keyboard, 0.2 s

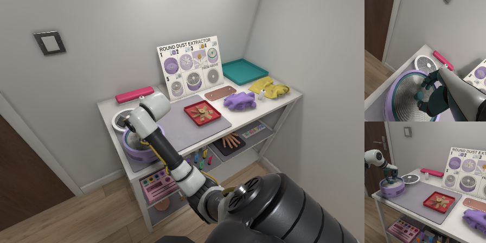R -138 520 473, 0 100 0, -58 0 81, 34, tips 14 22 124, 24 70 125, 6 71 126, -10 42 58, -22 41 53. Base. Head -47 42. Camera 1425, 3 69 72, 100 -4 0

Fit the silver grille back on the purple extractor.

> a12 r16 w18 z8 thumb 0 1 0 middle 0 -1 0 ring 0 -1 3 little 0 0 1
